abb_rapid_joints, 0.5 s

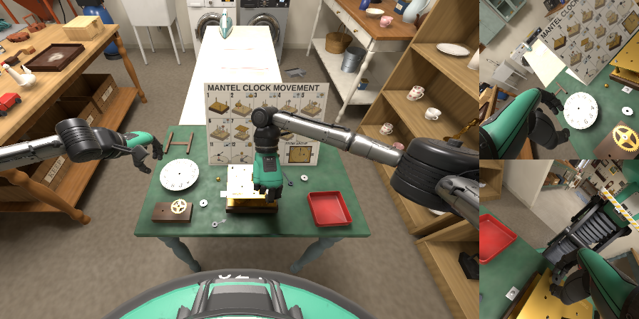R joints 61 23 -81 77 92 -105 -130, 368 -88 969, 1 1 -100, -99 -10 -1, 17, tips 16 29 124, 24 61 125, 6 60 125, -10 43 56, -22 42 51. L joints 64 78 -87 122 45 -45 47, 426 252 1031, 0 1 -100, -97 25 0, 36, tips 15 -21 124, 23 -72 125, 6 -72 125, -10 -40 66, -22 -40 60. Torso joints 436. Base. Head 0 52. Camera 77 0 1489, 62 0 -78, 0 -100 0
T_ROB_R: MoveAbsJ [60.7,23.3,-80.9,77.3,92.0,-105.2,-130.4], vmax, fine, tool0;
T_ROB_R: g_MoveTo 16.6;
T_ROB_R: Set_thumb [16.2,29.2,124.3];
T_ROB_R: Set_index [24.3,61.5,125.3];
T_ROB_R: Set_middle [5.7,60.1,125.2];
T_ROB_R: Set_ring [-10.2,43.3,55.9];
T_ROB_R: Set_little [-21.9,41.5,51.1];
T_ROB_L: MoveAbsJ [64.4,77.8,-87.1,122.4,45.4,-45.3,46.7], vmax, fine, tool0;
T_ROB_L: g_MoveTo 35.8;
T_ROB_L: Set_thumb [15.1,-21.3,124.0];
T_ROB_L: Set_index [23.5,-72.0,125.4];
T_ROB_L: Set_middle [6.3,-72.1,125.3];
T_ROB_L: Set_ring [-9.7,-40.4,65.9];
T_ROB_L: Set_little [-21.7,-39.5,59.5];
Set_torso [435.6];
Set_base [0.0,0.0,0.0];
Set_head [0.1,51.5];

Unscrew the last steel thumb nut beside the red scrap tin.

T_ROB_R: MoveAbsJ [62.4,27.8,-83.2,79.1,99.4,-96.3,-118.2], vmax, fine, tool0;
T_ROB_R: g_MoveTo 22.5;
T_ROB_R: Set_thumb [15.1,26.6,124.4];
T_ROB_R: Set_index [24.6,64.9,125.7];
T_ROB_R: Set_middle [5.7,63.0,125.2];
T_ROB_R: Set_ring [-10.3,43.6,55.6];
T_ROB_R: Set_little [-21.5,41.5,51.1];
T_ROB_L: g_MoveTo 35.6;
T_ROB_L: Set_thumb [15.2,-21.3,124.0];
T_ROB_L: Set_index [23.4,-72.3,124.9];
T_ROB_L: Set_middle [6.2,-71.9,125.2];
T_ROB_L: Set_ring [-9.8,-40.5,66.1];
T_ROB_L: Set_little [-21.6,-39.5,59.6];
Set_head [0.0,51.5];
